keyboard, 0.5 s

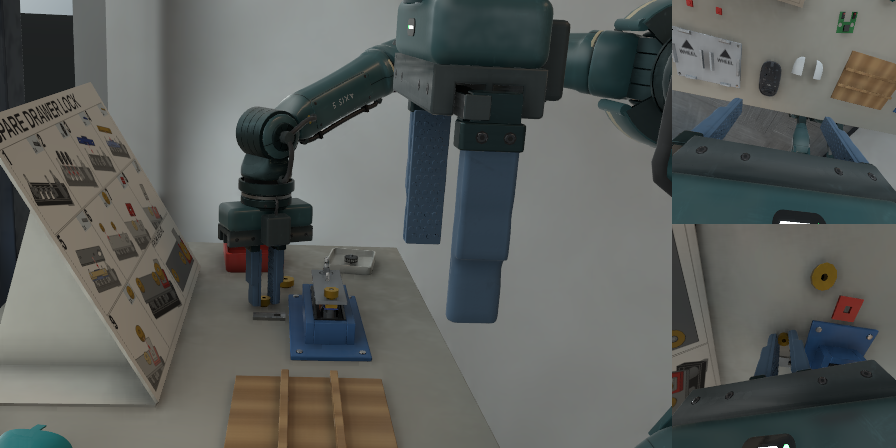R -76 345 959, 1 100 -1, 90 0 44, 15. L 59 107 371, 0 100 0, -7 0 100, 110. Base. Camera 360, 1 25 97, 100 -5 0

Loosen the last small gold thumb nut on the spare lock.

R> r2 w1 z11
